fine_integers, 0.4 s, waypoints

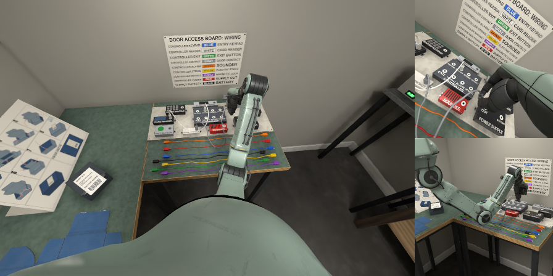R 707 40 1011, -2 5 -100, 94 35 0, 0, tips 18 44 149, 23 71 151, 8 54 76, -14 52 67. Base. Head 14 53. Camera 102 17 1568, 58 14 -80, 23 -97 0
70698,4029,101088,-17618,-25454,-490,0,1784,4414,14889,2255,7060,15088,843,5432,7574,-1353,5216,6746,0,0,0,2361,9258

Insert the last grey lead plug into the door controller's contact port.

72625,11455,99484,-16320,-23062,-3098,0,2277,6514,14189,2471,4891,14299,840,5351,7622,-1352,5224,6749,23,0,0,2337,9260
